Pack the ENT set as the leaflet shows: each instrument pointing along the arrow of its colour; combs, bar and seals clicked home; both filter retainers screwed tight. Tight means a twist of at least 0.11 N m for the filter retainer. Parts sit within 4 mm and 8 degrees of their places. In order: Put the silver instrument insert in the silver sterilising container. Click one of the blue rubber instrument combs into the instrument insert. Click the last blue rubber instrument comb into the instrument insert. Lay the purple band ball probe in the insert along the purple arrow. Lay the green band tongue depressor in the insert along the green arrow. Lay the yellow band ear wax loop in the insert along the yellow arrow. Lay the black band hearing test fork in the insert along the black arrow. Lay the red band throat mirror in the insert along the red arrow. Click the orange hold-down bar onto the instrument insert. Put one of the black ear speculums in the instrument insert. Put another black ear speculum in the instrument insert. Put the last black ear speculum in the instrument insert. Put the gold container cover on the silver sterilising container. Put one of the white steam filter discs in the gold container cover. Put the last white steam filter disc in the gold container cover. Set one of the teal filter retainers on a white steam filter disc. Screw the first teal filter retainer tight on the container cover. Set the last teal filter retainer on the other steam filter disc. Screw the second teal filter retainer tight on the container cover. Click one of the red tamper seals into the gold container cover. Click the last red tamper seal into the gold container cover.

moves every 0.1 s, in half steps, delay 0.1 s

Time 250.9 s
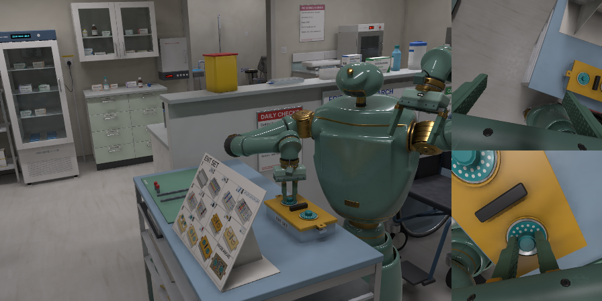C517 R556653581501600499400501503025e508612634 L623576501461589477450500586110e704567513

R500500503500622500500
R500500503500620500500
R499500504500620500500
R499500504500620500500e499472502
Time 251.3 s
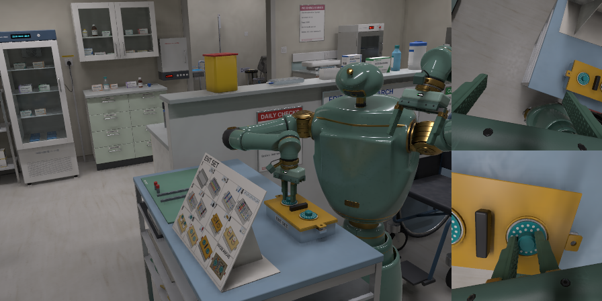C517 R556653581501600499438502578025e506605635 L623576501461589477450500586110e704567513

R500500503500620500500
R500500503500620500500
R502500504500620500500
R502500504500620500500
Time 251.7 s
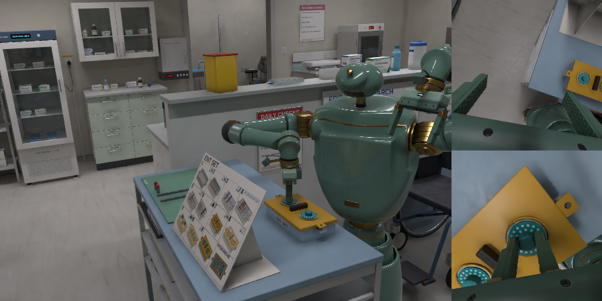C517 R556653582501600499520501598025e506598635 L623576501461589477450500586110e704567513

R503500503500620500500
R503500503500620500500
R502500501500620500500
R502500501500620500500
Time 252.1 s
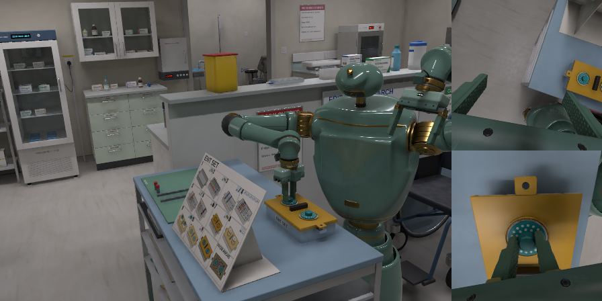C517 R556653582501600499588500548025e506591635 L623576501461589477450500586110e704567513

R503500500500620500500e504472498
R503500500500620500500
R503500500500620500500
R501500498500620500500
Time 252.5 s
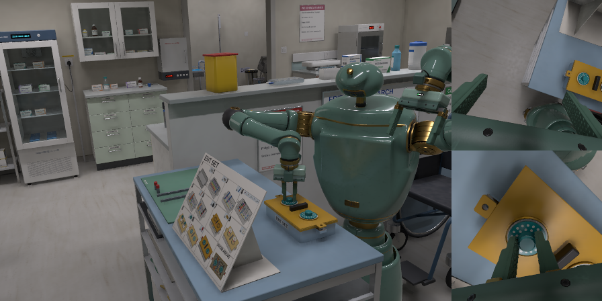C517 R557653582501600499593499464025e508584634 L623576501461589477450500586110e704567513

R501500498500620500500
R501498498499618502500
R500498500499602502500e507478498
R498498499500578500500
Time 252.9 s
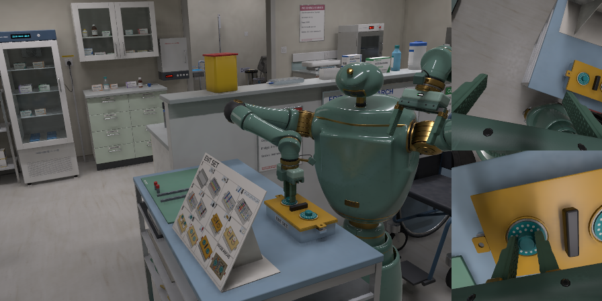C517 R557653582501600499533499406025e510577633 L623576501461589477450500586110e704567513

R500498500498544499500
R500498500500516500500
hold
hold
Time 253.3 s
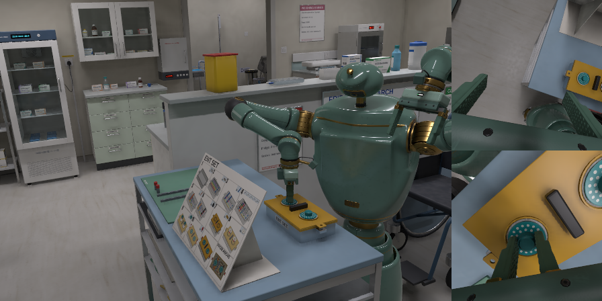C517 R557653582501600500496500400025e510575633 L623576501461589477450500586110e704567513

R500498500499500502510
R500498500499500502509
R502500501500500500500
R502500501
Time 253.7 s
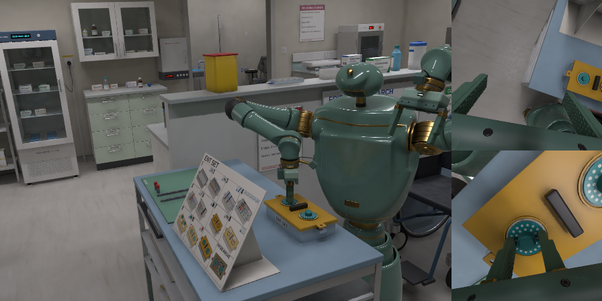C517 R557653582501600499496499400034e510575633 L623576501461589477450500586110e704567513

R500500500500496500500
R499498502500472500500
R500498503500444500500
R500500503500414500500
R502500501500394500500
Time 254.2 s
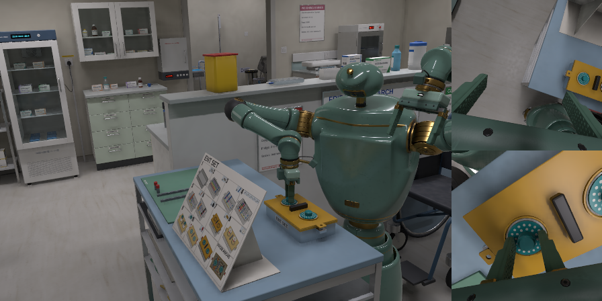C517 R557653582501600499516499401034e510576634 L623576501461589477450500586110e704567513

R500500503500386500500
R500500503500384500500
R500500503500384500500
R499500502502384501500
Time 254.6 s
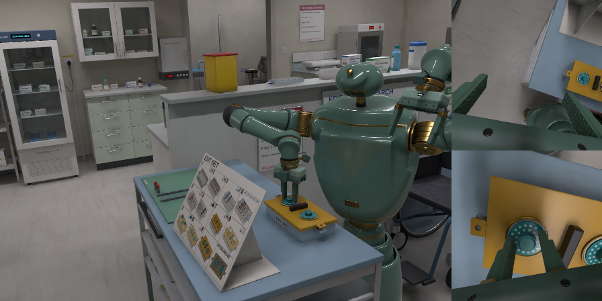C517 R557653582501600499582498442034e508583634 L623576501461589477450500586110e704567513

R499500502502384501500
R499500502500384500500
R499500502500384500500
R497500500500384500500
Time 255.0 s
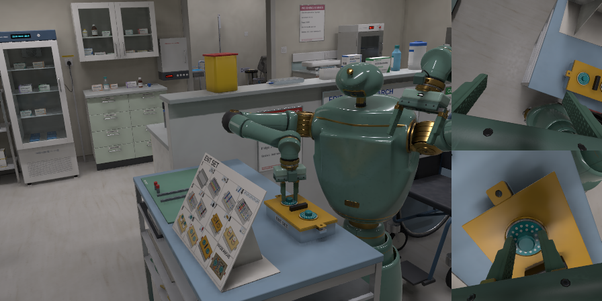C517 R557653582501600499597499522034e507589635 L623576501461589477450500586110e704567513

R498498499500384500500
R500498500500384500500e497536500
R500500500499384502500
R500500500499384502500
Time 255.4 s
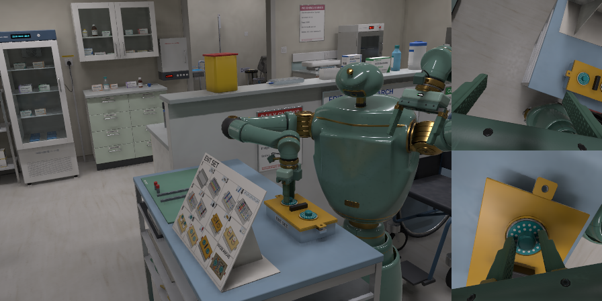C517 R556653582501600499548500588034e506596635 L623576501461589477450500586110e704567513

R501500498500384500500
R501500498500384500500
R501500498500384500500
R501498498500384500500
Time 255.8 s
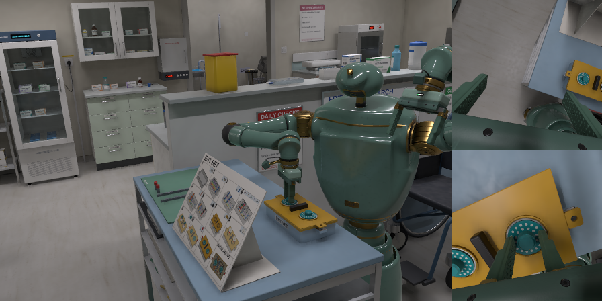C517 R556653582501600499467501594034e506602635 L623576501461589477450500586110e704567513

R501498498500386500500e505538497
R503500500499388502500
R502500501499402502500
R502500501500424500483
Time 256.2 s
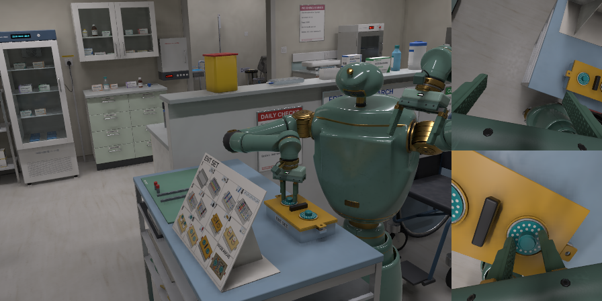C517 R556653581501600499408501539034e507609634 L623576501461589477450500586110e704567513

R500500500500456500500
hold
hold
hold
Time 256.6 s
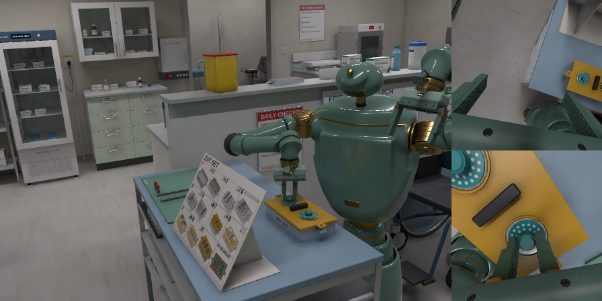C517 R556653581501600499400501504025e508612634 L623576501461589477450500586110e704567513

hold
R500500500500528500500
R500500500500560500500
R499500502500588500500
R499500502500604500500
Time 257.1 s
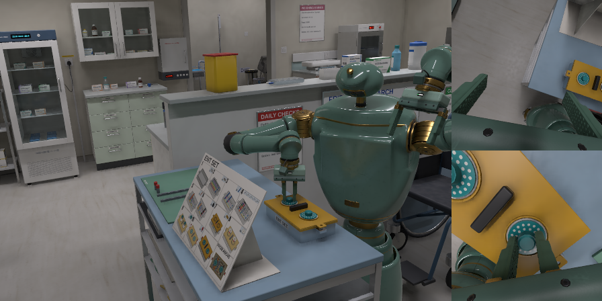C517 R556653581500600499403501524025e507610634 L623576501461589477450500586110e704567513

R499500502500614500500e495474503
R499500502500616500500
R500500503500616500500
R500500503500616500500
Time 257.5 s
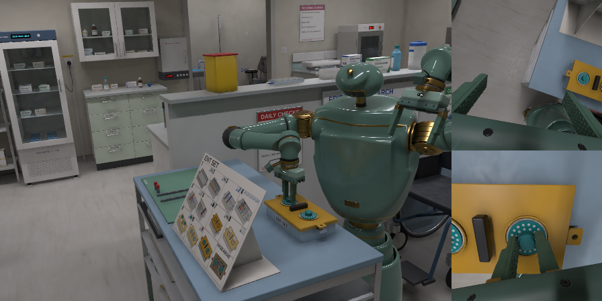C517 R556653582500600499449501586025e506604634 L624576501461589477450500586110e704567513

R500500503500616500500
R500500503500616500500
R502500504500616500500
R502500504500616500500
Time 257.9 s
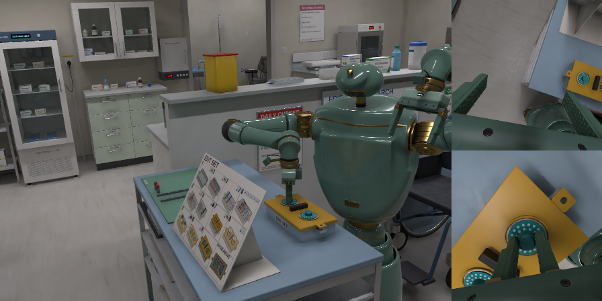C517 R556653582501600499530500595025e506597635 L623576501461589477450500586110e704567513

R502500504500616500500e502476501
R502500504500616500500
R503500503500614500500
R503500503500616500500
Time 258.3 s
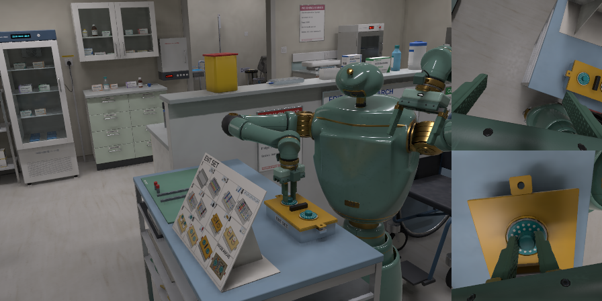C517 R556653582501600499591499541025e506591635 L623576501461589477450500586110e704567513

R503500503500616500500
R503500503500616500500
R502500501500616500500
R502500501500616500500
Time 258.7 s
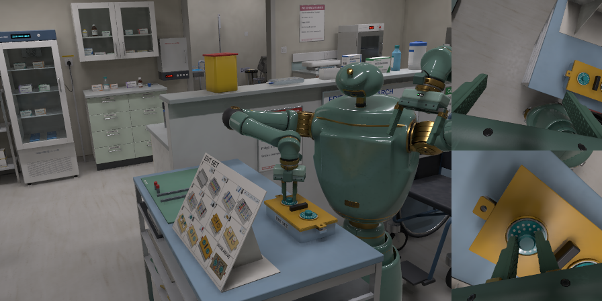C517 R557653582501600499591499459025e508584635 L623576501461589477450500586110e704567513

R503500500500616500500
R503500500500612500500e509472495
R500500500500596500500
R500500500500576500500
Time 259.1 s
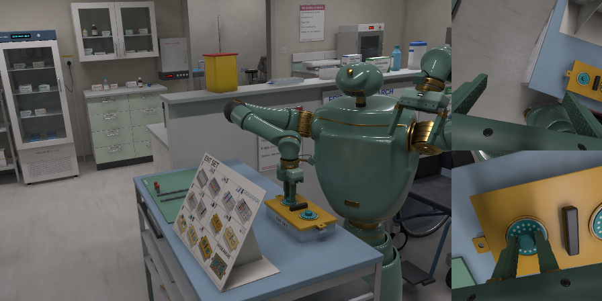C517 R557653582501600499531499405025e510577634 L623576501461589477450500586110e704567513

R500500500500544500500
hold
hold
hold
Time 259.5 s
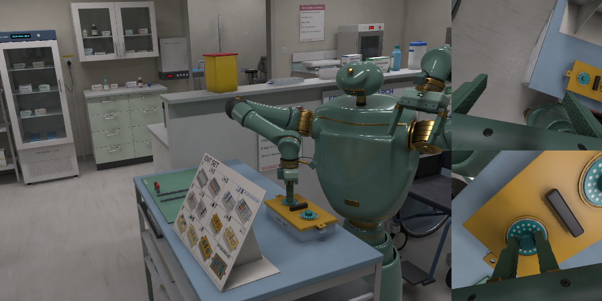C517 R557653582501600499496499400025e511574633 L623576501461589477450500586110e704567513

R500500500500500500510
R500500500500500500509
hold
R502498501
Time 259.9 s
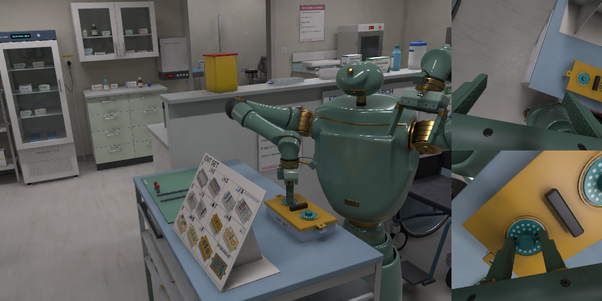C517 R557653582501600499496499400034e511574633 L623576501461589477450500586110e704567513

R502498501500484500500
R502498501500458500500
R500500503500430500500
R500500503500406500500
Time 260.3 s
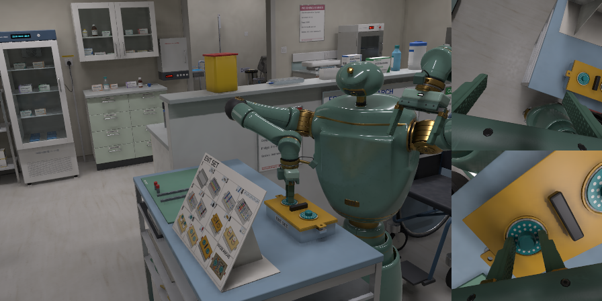C517 R557653582501600499509499400034e510575633 L623576501461589477450500586110e704567513

R500500503500392500500
R500500503500388500500
R499500502500386500500e489540504
R499500502500386500500
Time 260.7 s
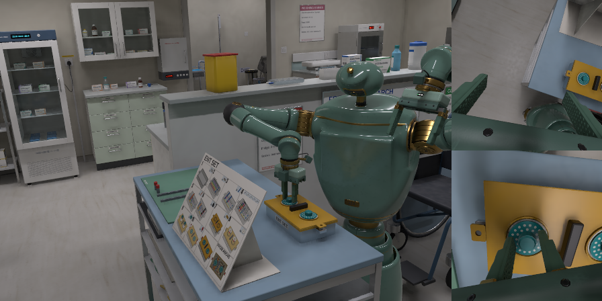C517 R557653582501600499573499432034e508581634 L623576501461589477450500586110e704567513

R499500502500386500500
R500496500499386502500
R502498501500388500500
R500500500502388501500
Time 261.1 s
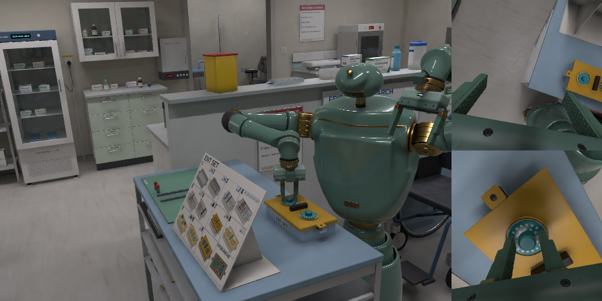C517 R556653582501600499600499508034e507588635 L623576501461589477450500586110e704567513

R497502500502386501500
R498500499500386500500
R500500500500388500500
R500500500500388500500
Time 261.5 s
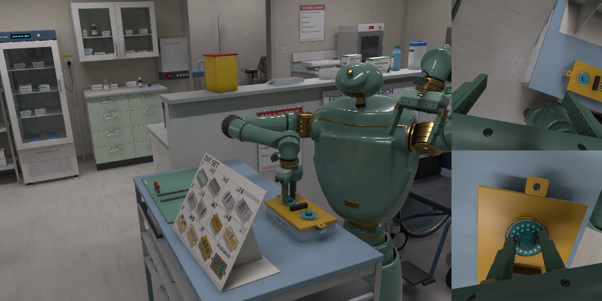C517 R556653582501600499562500578034e506594635 L623576501461589477450500586110e704567513

R500500500500386500500
R500498500500386500500
R500500500500386500500
R501500498500388500500e503538497
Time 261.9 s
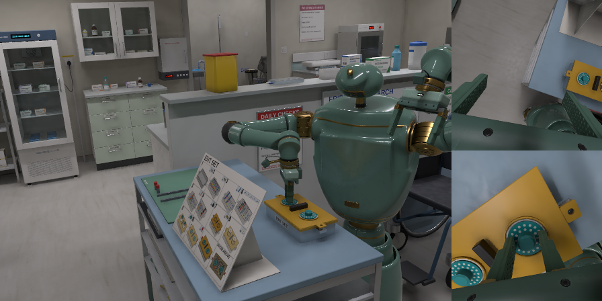C517 R556653582501600499485501599034e506600635 L623576501461589477450500586110e704567513

R501500498500398500500
R503500500500414500500
R503500500499442502483
R502500501499472502500
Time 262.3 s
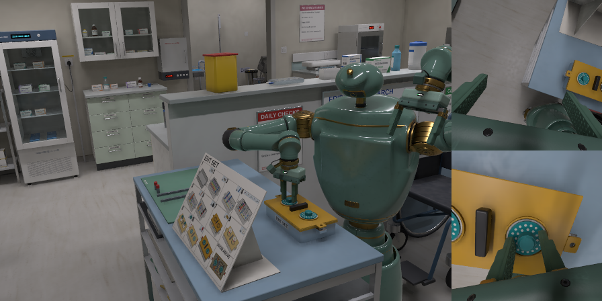C517 R556653581501600499423501563034e507607634 L623576501461589477450500586110e704567513

hold
hold
hold
R500498500500502500490
hold
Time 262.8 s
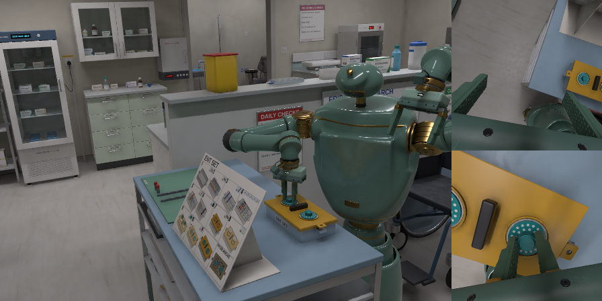C517 R556653581500600499415501553025e507608634 L623576501461589477450500586110e704567513

hold
hold
R500498503500526500500
R500498503500556500500
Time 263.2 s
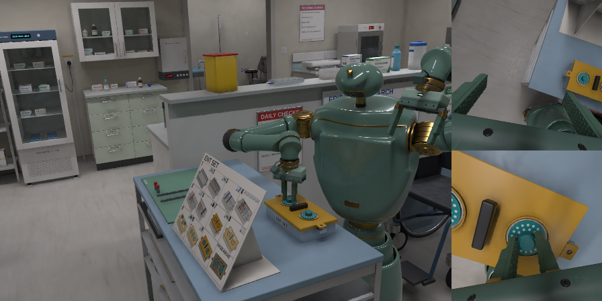C517 R556653581500600499417501555025e507608634 L623576501461589477450500586110e704567513

R500498503500584500500
R500498503498600499500
R500498503498608499500
R500498503500610500500e499476504
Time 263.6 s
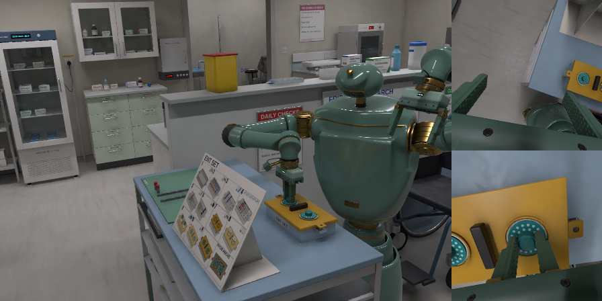C517 R556653582500600499465501594025e506603635 L623576501461589477450500586110e704567513

R500498503500612500500
R500498503500610500500
R500498503500610500500
R502498501500610500500
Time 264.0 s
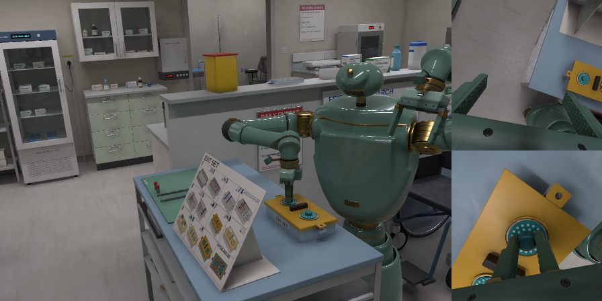C517 R556653582501600499543500590025e506597635 L623576501461589477450500586110e704567513

R503498503500612500500
R503498503500612500500
R502498501499610502500
R502498501499610502500
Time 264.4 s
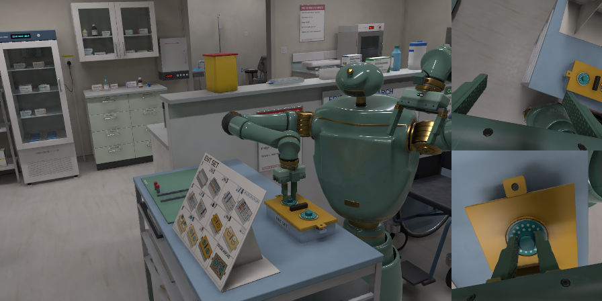C517 R556653582501600499595499531025e507590635 L623576501461589477450500586110e704567513

R502498501500610500500
R502498501500612500500e505478497
R503498500500610500500
R503498500500606500500
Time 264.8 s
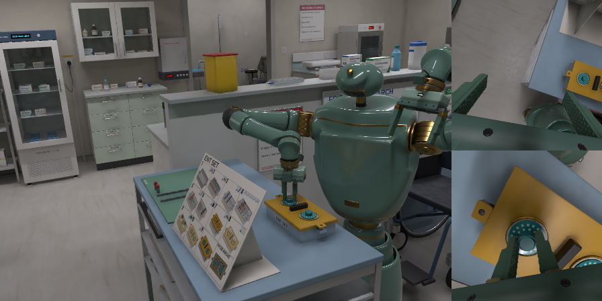C517 R557653582501600499589499454025e508584635 L623576501461589477450500586110e704567513

R500498500500580500500
R500498500500548500500
R500498500499522502500
hold
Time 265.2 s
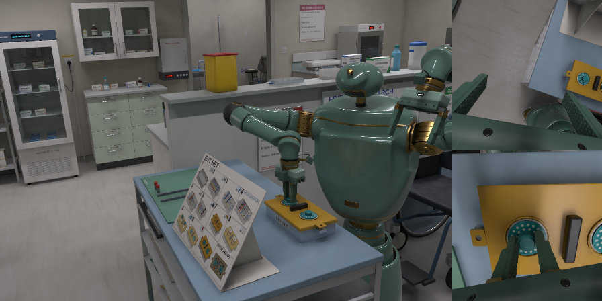C517 R557653582501600499556499417025e509580634 L623576501461589477450500586110e704567513

R500498500500502500500
hold
hold
R502498501500520500500
R502498501500538500500
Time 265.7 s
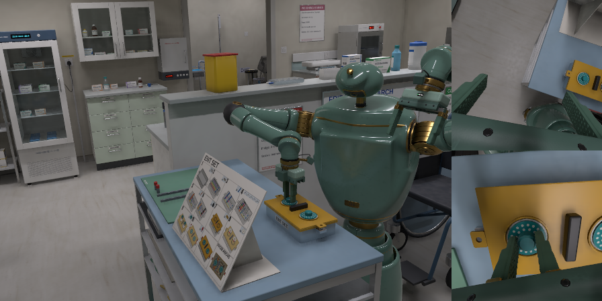C517 R557653582501600499554499416025e509580634 L623576501461589477450500586110e704567513

R500498500500532500500
R500498500
hold
hold
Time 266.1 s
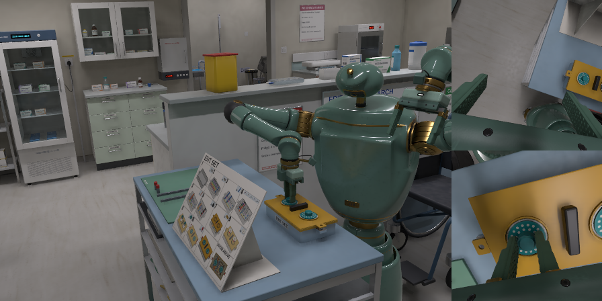C517 R557653582501600499538499407025e509578634 L623576501461589477450500586110e704567513

R500498500500508500500
R500498500500514500500
hold
hold
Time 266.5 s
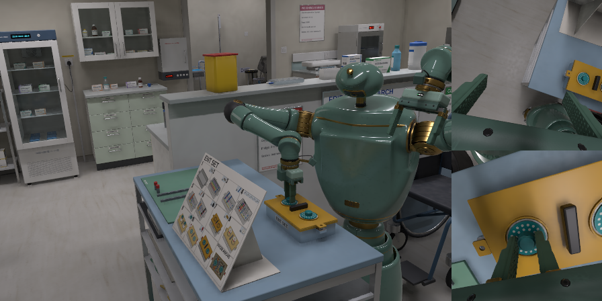C517 R557653582501600499534499406025e509578633 L623576501461589477450500586110e704567513

hold
R500498500500502500510
hold
hold
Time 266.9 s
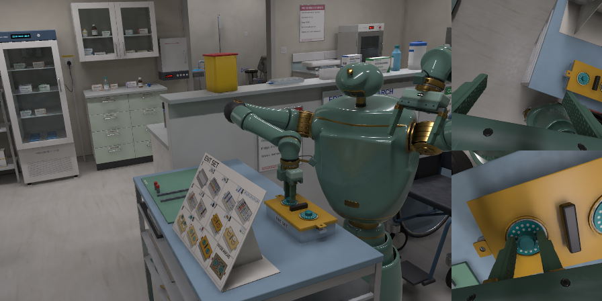C517 R557653582501600499532499405035e509578633 L623576501461589477450500586110e704567513

hold
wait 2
R502480501
R496460505
R468446518499500502500
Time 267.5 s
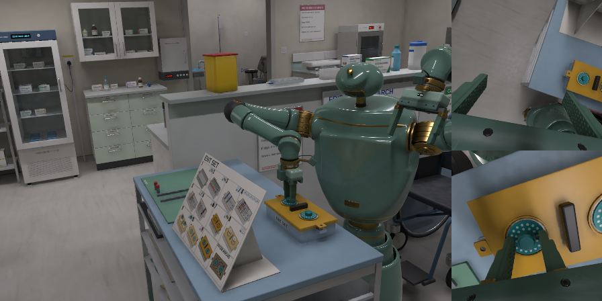C517 R557652582501600499532499405035e510577634 L623576501461589477450500586110e704567513

R434448534499500504494
R404466549498502506500
R387488558498502506500
R377500560499502507500
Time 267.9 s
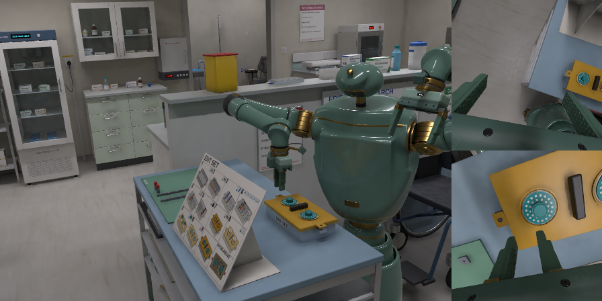C517 R545642588499600498531498405029e508574649 L623576501461589477450500586110e704567513

R376502562500502510500
R377502563500504510500
R377502563498504512500
R374502563498504512500
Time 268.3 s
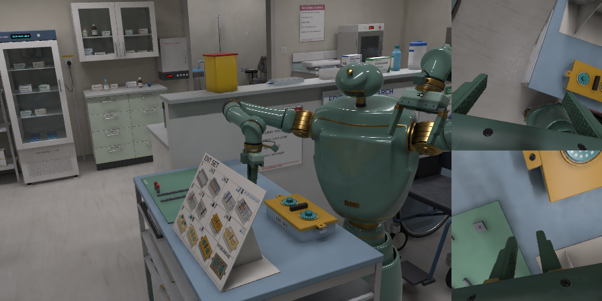C517 R520642600493600496530498405029e508584673 L623576501461589477450500586110e704567513

R376502562498504512500
R377502563498502512500
R377502563500502513500
R374502563500504513500
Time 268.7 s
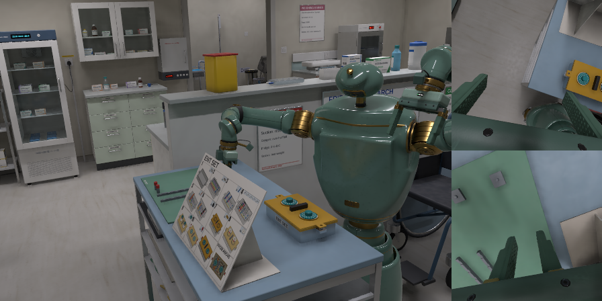C517 R494643612486599494528498404029e512593688 L623576501461589477450500586110e704567513

R376502562497504513500
R376502562497504513500
R376500564498504512500
R376500564498504512500
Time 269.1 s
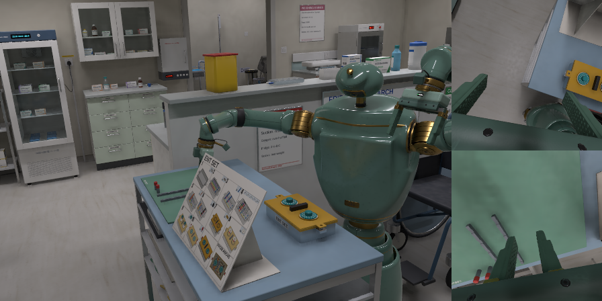C517 R469643625478597492526498403029e514597693 L623576501461589477450500586110e704567513

R376500562498504512500
R376500562498502512500
R377500563498502512500e482484465
R383508559500502510500e479482450
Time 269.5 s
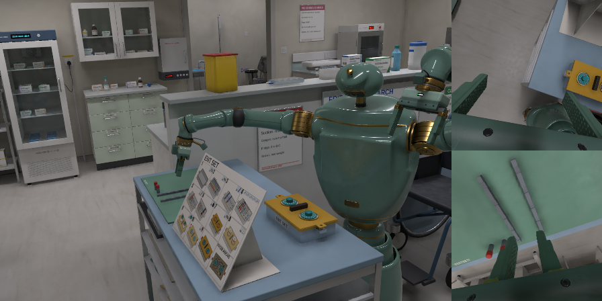C517 R443643638472596491524498403029e513596690 L623576501461589477450500586110e704567513

R392514554500502510500e475482436
R426532538501502508500e485500449
R461540520
R487532510
